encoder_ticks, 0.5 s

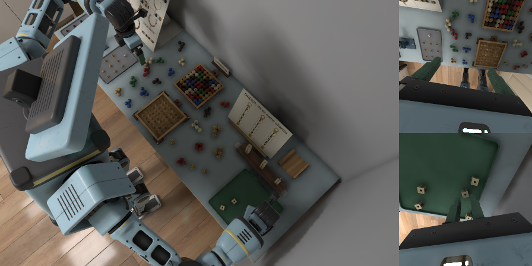R joints 43 71 -40 84 74 -79 -26, 410 -560 52, 0 -1 -100, 53 -85 1, 23. L joints 107 47 -79 122 98 -100 75, 382 193 292, 0 0 -100, 0 -100 0, 110. Torso joints 486. Base. Camera 215 -527 1310, 17 29 -94, 82 -57 -3
2540,2859,1594,3001,2891,1154,1751,23,3263,2588,1153,3435,3162,909,2905,110,486,0,0,2048

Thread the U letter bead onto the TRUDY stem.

2533,2837,1585,2977,2874,1169,1752,23,3264,2588,1153,3436,3162,909,2906,110,486,0,0,2048
